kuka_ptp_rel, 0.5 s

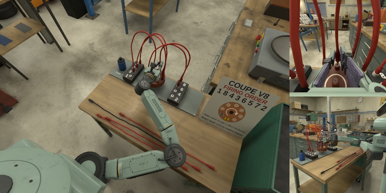R joints 54 93 -78 114 -150 60 70, 905 48 172, 97 9 -23, 10 -100 0, 14. Torso joints 518. Base. Camera 320 -214 851, 42 27 -86, 53 -85 -1

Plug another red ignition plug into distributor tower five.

PTP_REL {A1 0.01, A2 -0.47, A3 -0.31, A4 -0.16, A5 -0.81, A6 -0.48, A7 0.16}
GRIP(0.0)
